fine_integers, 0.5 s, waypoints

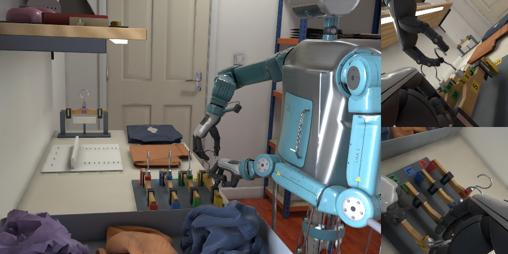R 326 -204 165, -30 -5 -95, 94 16 -30, 21, tips 15 29 125, 24 64 125, 6 65 126. L 318 -119 85, 34 -38 -86, -58 64 -51, 0, tips 21 -45 80, 17 -50 125, 6 -43 75. Base. Camera 600 1128 548, -15 -97 -21, -99 14 4
32606,-20359,16502,-18853,-22335,3502,2084,1535,2878,12479,2395,6416,12517,643,6508,12568,31779,-11929,8541,-10263,26673,-7396,0,2149,-4451,8010,1686,-4983,12503,582,-4347,7473,0,0,0

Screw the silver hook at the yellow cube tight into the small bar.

32883,-20353,16374,-25564,-12897,1936,1941,1790,3180,12395,2368,6396,12539,632,6581,12597,31658,-11713,7448,-10288,26796,-7054,0,2209,-4445,8085,1678,-5130,12516,580,-4346,7463,-10,-18,1
